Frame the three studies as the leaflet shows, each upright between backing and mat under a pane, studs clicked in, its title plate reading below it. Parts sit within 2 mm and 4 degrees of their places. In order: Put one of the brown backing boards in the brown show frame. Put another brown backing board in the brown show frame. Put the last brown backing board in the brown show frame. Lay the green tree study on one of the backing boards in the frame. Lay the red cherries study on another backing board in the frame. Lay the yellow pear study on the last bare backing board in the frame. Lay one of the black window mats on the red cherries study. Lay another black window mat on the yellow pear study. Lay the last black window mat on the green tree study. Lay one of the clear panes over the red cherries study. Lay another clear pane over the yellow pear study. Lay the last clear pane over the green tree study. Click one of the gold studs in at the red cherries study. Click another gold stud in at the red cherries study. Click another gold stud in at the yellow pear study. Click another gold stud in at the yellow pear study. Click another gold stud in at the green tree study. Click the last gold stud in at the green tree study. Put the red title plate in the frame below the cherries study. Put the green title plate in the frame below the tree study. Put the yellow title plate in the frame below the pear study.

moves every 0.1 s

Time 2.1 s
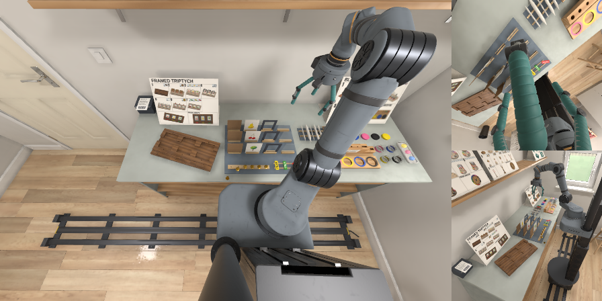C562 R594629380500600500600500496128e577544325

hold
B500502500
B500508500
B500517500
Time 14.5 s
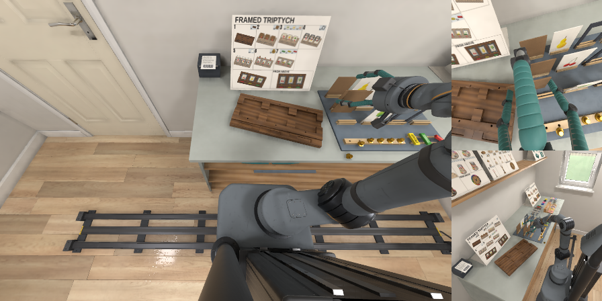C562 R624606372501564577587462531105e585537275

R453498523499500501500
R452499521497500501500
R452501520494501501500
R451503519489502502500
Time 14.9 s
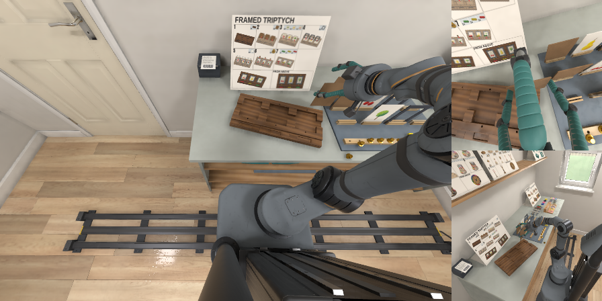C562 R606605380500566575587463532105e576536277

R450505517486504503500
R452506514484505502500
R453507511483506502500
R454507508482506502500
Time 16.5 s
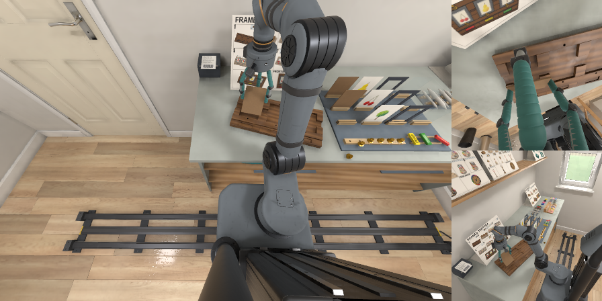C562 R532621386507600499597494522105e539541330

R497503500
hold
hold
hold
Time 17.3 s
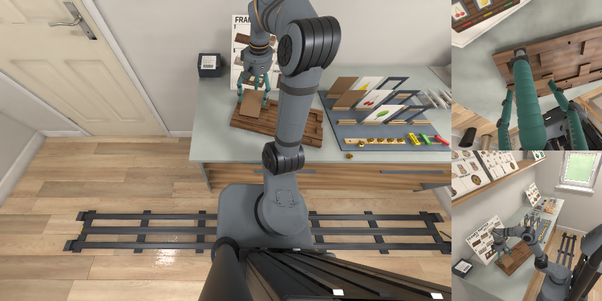C562 R531624386507600497597493521105e538542331

R499503499
R498502501501500501500
R499506501502500504500
R501512500502500506500
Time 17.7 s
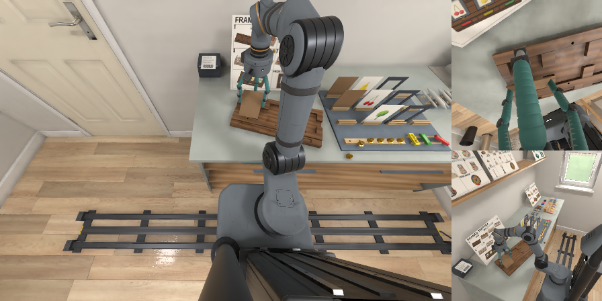C562 R531626386504600499598497522105e538542330

R502514502501501505500
R502513505
R501513505
R500513504
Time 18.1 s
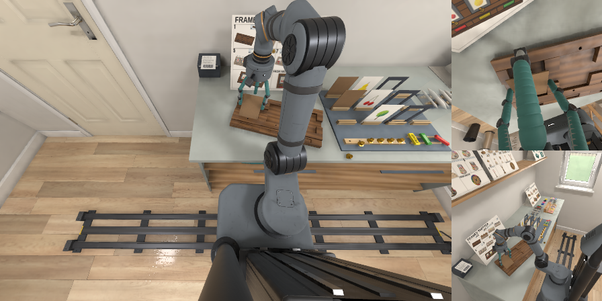C562 R531632387501600499598500521105e540542332

R500512502
R500511501
R500509501
R499505500
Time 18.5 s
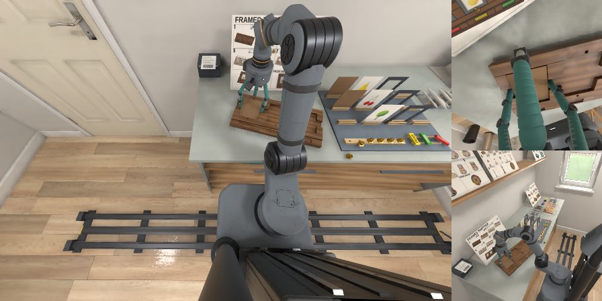C562 R532636388501600499598500521105e540543333

R499502500
hold
hold
R499501500500500499514
R499501500500500499508
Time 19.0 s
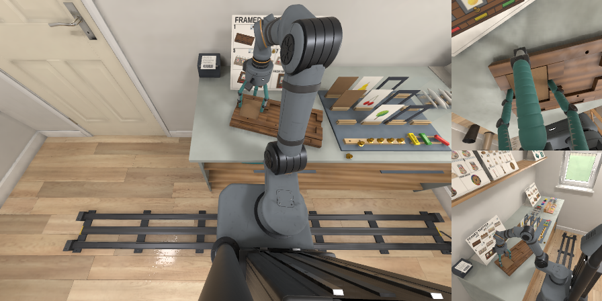C562 R531636388501600499598499522107e540543334

hold
hold
R501500500
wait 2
R500496500
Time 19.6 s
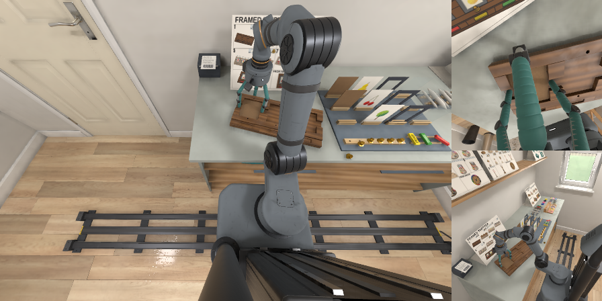C562 R531636388501600499598499521113e540543334

R500492500
R500490500
R502487500
R510480498
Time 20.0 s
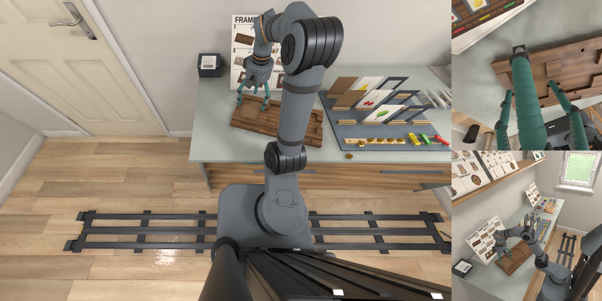C562 R532632388501600499598499521113e540543332

R521474496
R536474493
R547478492
R552482492
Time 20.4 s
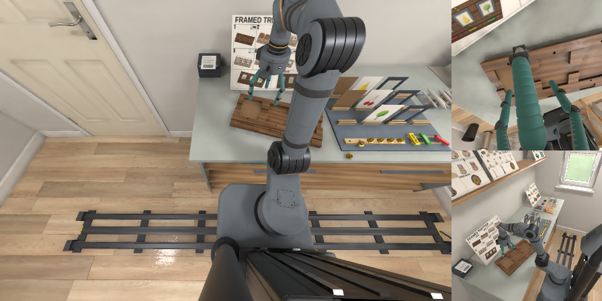C562 R545622386501600500598499521113e548541327

R554485491501500500500
R554487491505499500500
R554487491509497500500
R554487491513496499500
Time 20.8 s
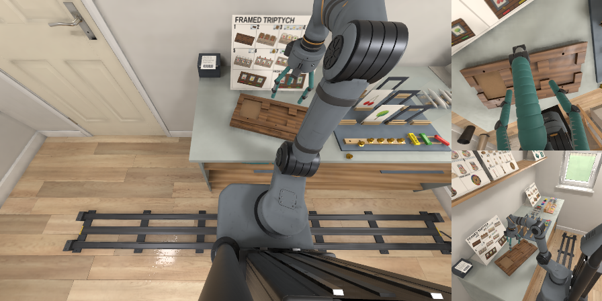C562 R569615382500600507597498524113e559538318

R554488491516495498500
R552489492517494498500
R550489492518494498500
R550491492518494498500
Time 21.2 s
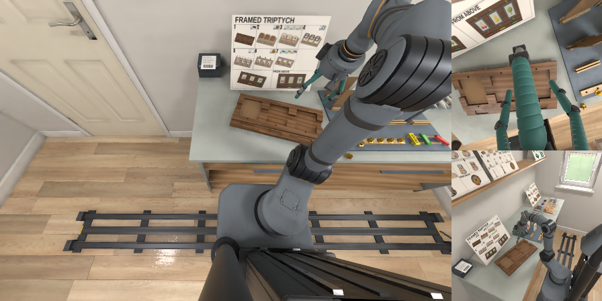C562 R588611379501596528595490530113e566537301

R549492492518494498500
R549493494518494497500
R549494495519495497500
R551496495519495496500
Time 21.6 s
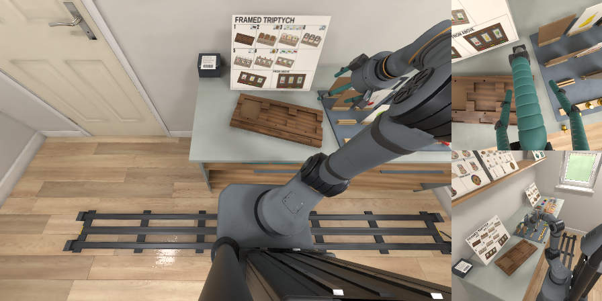C562 R612608375500583556591477534113e575536289

R551499497518496496500
R547502500515496497500
R539505504512497497500
R527507508509498498500
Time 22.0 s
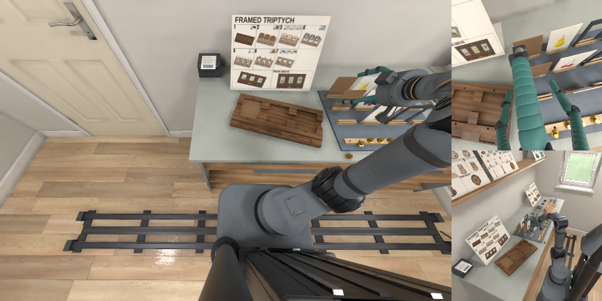C562 R632609374501569572588465533113e589538286

R515508510506499498500
R505506509504500499500
R500503505
R499501502
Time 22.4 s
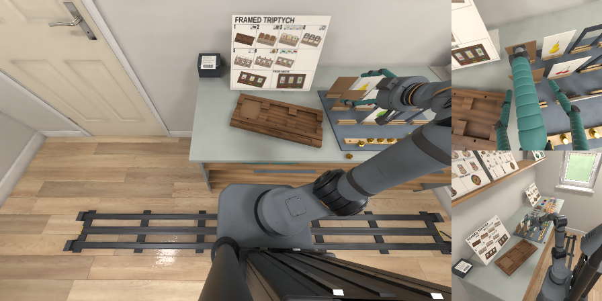C562 R637611377501564576587462531113e594539287

hold
hold
hold
R499507508
R499513516499500500500
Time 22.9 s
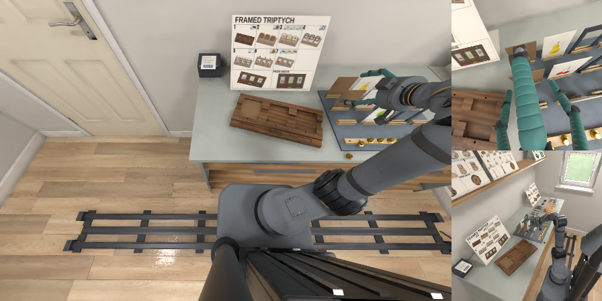C562 R637612379501564577587461531113e594539289

R500514518
R500510513
R500506508
R500505506
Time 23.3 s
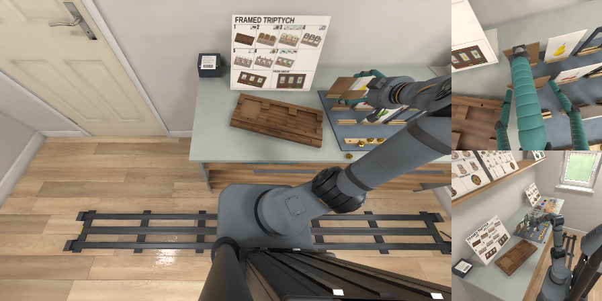C562 R637617384501565576587462532113e597541294

R500503505
R500502502
hold
R500500500
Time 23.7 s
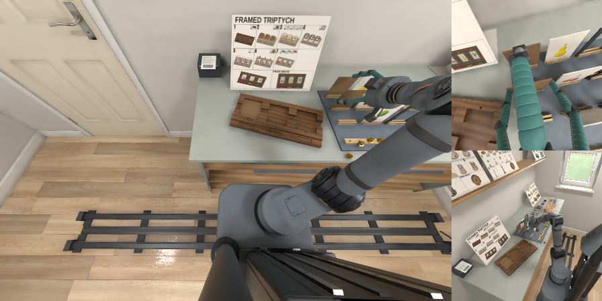C562 R637618386501565576587462531113e597541295

hold
R500500500500500500489
hold
hold
hold
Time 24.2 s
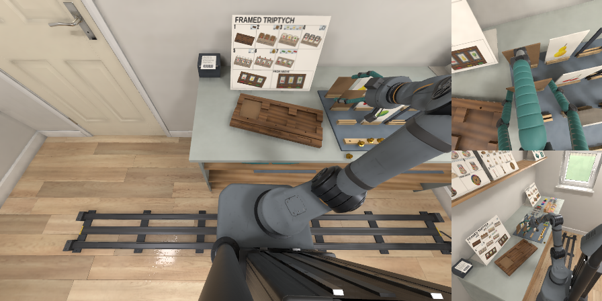C562 R637618386501565576587462532105e597541295

hold
hold
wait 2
R500495500
R500489500
